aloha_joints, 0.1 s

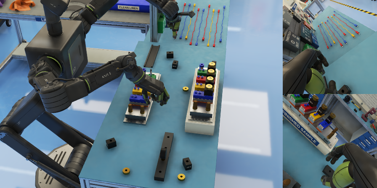R joints 124 54 -111 113 81 -63 53, 501 -200 147, 1 1 -100, 99 17 1, 38, tips 15 20 124, 24 73 126, 6 74 125, -10 40 66, -22 39 59. L joints 130 42 -134 90 86 -98 123, 508 388 131, 0 3 -100, -3 -100 -3, 24, tips 17 -20 106, 16 -74 107, 7 -44 74, -10 -40 66, -21 -39 60. Torso joints 336. Base. Camera 722 -1368 1122, -18 77 -62, 98 21 -3
[2.262, 0.736, -2.332, 1.568, 1.509, -1.716, 2.142, 0.25, 0.017, -0.020, 0.106, 0.016, -0.074, 0.107, 0.007, -0.044, 0.074, -0.010, -0.040, 0.066, -0.021, -0.039, 0.060, 2.162, 0.936, -1.944, 1.967, 1.418, -1.102, 0.924, 0.40, 0.015, 0.020, 0.124, 0.024, 0.073, 0.126, 0.006, 0.074, 0.125, -0.010, 0.040, 0.066, -0.022, 0.039, 0.059, 0.336, 0.000, 0.000, 0.000]

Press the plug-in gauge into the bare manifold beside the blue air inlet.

[2.262, 0.736, -2.332, 1.567, 1.508, -1.716, 2.142, 0.25, 0.017, -0.020, 0.106, 0.016, -0.074, 0.107, 0.007, -0.044, 0.074, -0.010, -0.040, 0.066, -0.021, -0.039, 0.059, 2.128, 1.026, -1.952, 1.887, 1.405, -1.092, 0.812, 0.40, 0.015, 0.020, 0.124, 0.024, 0.073, 0.125, 0.006, 0.073, 0.125, -0.010, 0.040, 0.066, -0.021, 0.039, 0.059, 0.336, 0.000, 0.000, 0.000]
